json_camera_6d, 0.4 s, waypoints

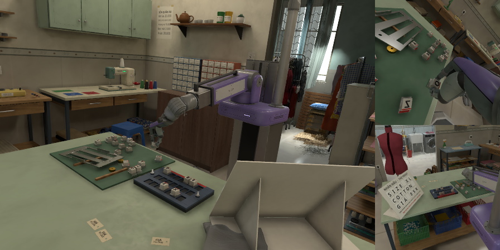R -159 87 1269, -8 96 27, -77 -23 60, 2, tips 15 31 122, 16 63 122, 7 33 75, -8 29 69, -17 30 61. Base. Camera 518, 8 -96 -27
{"arm": {"position": [-0.159, 0.087, 1.269], "rotation": [-0.635, 0.161, -0.755, -0.768, -0.234, 0.596], "gripper": 0.002, "thumb": [0.015, 0.031, 0.122], "index": [0.016, 0.063, 0.122], "middle": [0.007, 0.033, 0.075], "ring": [-0.008, 0.029, 0.069], "little": [-0.017, 0.030, 0.061]}, "base": [0.000, 0.000, 0.000]}

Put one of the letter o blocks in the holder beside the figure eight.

{"arm": {"position": [-0.141, 0.080, 1.226], "rotation": [-0.636, 0.160, -0.755, -0.768, -0.234, 0.597], "gripper": 0.000, "thumb": [0.015, 0.037, 0.120], "index": [0.016, 0.058, 0.122], "middle": [0.007, 0.033, 0.075], "ring": [-0.008, 0.029, 0.067], "little": [-0.016, 0.031, 0.062]}, "base": [0.000, 0.000, -0.001]}
